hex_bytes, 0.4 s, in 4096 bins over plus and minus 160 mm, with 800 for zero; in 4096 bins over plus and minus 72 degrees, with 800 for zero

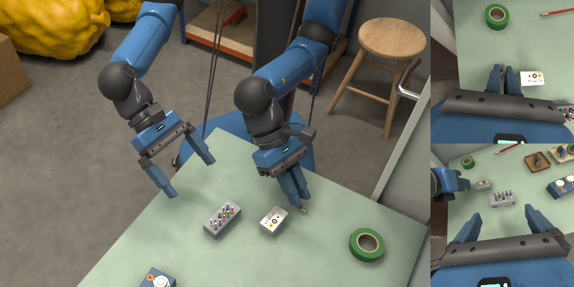R -61 660 479, 59 62 -53, -67 0 -74, 94. L 155 713 462, 41 75 -52, -78 0 -62, 14. Camera 744, -1 76 65, 100 2 0

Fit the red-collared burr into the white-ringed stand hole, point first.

8008008008008008000007B68107F68059B1802DA2
